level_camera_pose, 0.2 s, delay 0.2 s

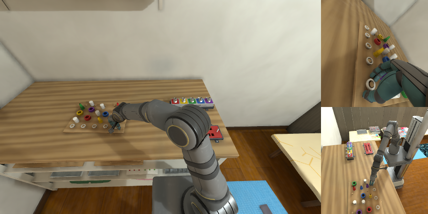R -251 562 393, 0 100 0, -79 0 61, 32, tips 13 17 104, 20 62 105, 5 61 105. Base. Camera 584, 0 72 70, 100 0 0
R437641348500600500421500561032t500500500i500500500m500500500 B500500500

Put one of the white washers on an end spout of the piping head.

R437640348500600500421500561023t500505500i500495500m500495500
